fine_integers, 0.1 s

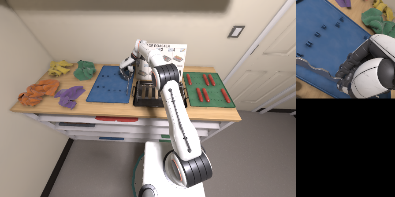R 711 371 912, -1 -4 -100, 0 100 -4, 0, tips 21 56 177, 34 75 178, 9 77 178, -14 58 82, -30 58 74. Base. Head 3 53. Camera 16 162 1535, 60 3 -80, 5 -100 0
71062,37076,91218,-14,-31345,592,0,2123,5561,17651,3432,7454,17838,869,7712,17758,-1387,5778,8229,-3030,5789,7427,0,0,0,515,9262

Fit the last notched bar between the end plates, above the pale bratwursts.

71093,37157,91383,53,-31323,71,0,2265,7185,17099,3142,6637,17573,889,7081,17495,-1469,5845,8021,-3013,5848,7277,5,11,0,515,9262
